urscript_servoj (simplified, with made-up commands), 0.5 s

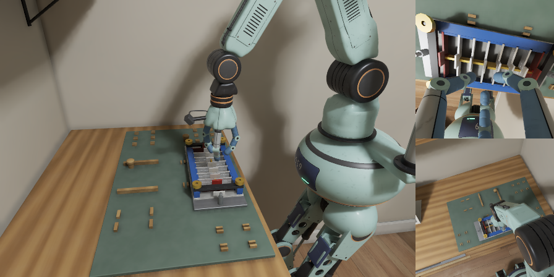R joints -4 19 126 -2 30 115, 381 21 950, 1 -1 -100, -34 -94 1, 36, tips 0 -26 147, 22 13 147, -22 13 147. Torso joints 308. Base. Camera 524 690 1353, -14 -87 -47, -99 15 2
servoj([-0.0626, 0.3309, 2.1961, -0.0421, 0.5167, 2.0145])
rq_move(191)
set_thumb([0.000, -0.026, 0.147])
set_index([0.022, 0.013, 0.147])
set_middle([-0.022, 0.013, 0.147])
set_torso([0.308])
set_base([0.000, 0.000, 0.0000])

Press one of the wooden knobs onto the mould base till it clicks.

servoj([0.2341, 0.4321, 2.0073, 0.0231, 0.6031, 1.6205])
